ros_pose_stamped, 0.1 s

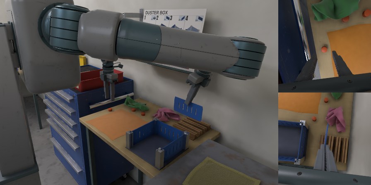R 628 -161 1032, -4 34 -94, 99 12 1, 2. L 430 301 942, 0 0 -100, 12 -99 0, 50. Base. Camera -95 -774 1428, 54 77 -36, 82 -57 1
right_pose: {position: {x: 0.6283, y: -0.1610, z: 1.0320}, orientation: {x: -0.654, y: -0.737, z: -0.117, w: 0.128}}
right_gripper: {position: 0.0023}
left_pose: {position: {x: 0.4302, y: 0.3006, z: 0.9416}, orientation: {x: 0.998, y: 0.061, z: 0.001, w: 0.001}}
left_gripper: {position: 0.0501}
base: {forward: 0.0000, left: 0.0000, turn_left: 0.000}

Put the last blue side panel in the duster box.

right_pose: {position: {x: 0.5883, y: -0.1642, z: 1.0331}, orientation: {x: -0.651, y: -0.739, z: -0.112, w: 0.130}}
right_gripper: {position: 0.0003}
left_pose: {position: {x: 0.4299, y: 0.3006, z: 0.9418}, orientation: {x: 0.998, y: 0.061, z: 0.001, w: 0.001}}
base: {forward: -0.0001, left: -0.0001, turn_left: 0.000}
